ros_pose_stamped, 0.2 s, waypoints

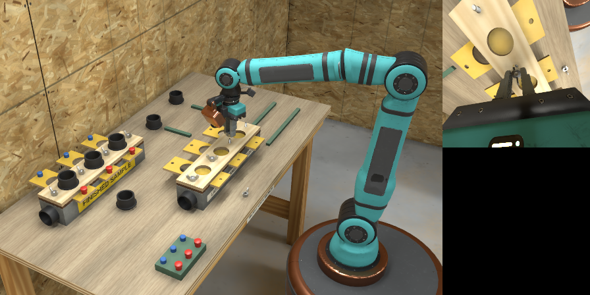R 538 68 138, -1 1 -100, -92 38 1, 19. Base. Camera -120 1549 1157, 35 -75 -56, -91 -42 -1
pose: {position: {x: 0.5376, y: 0.0676, z: 0.1377}, orientation: {x: 0.556, y: -0.831, z: -0.005, w: 0.000}}
gripper: {position: 0.0189}
base: {forward: 0.0000, left: 0.0000, turn_left: 0.000}

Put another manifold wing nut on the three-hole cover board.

pose: {position: {x: 0.5377, y: 0.0679, z: 0.1357}, orientation: {x: 0.556, y: -0.831, z: -0.005, w: 0.000}}
gripper: {position: 0.0000}
base: {forward: 0.0002, left: 0.0001, turn_left: 0.000}
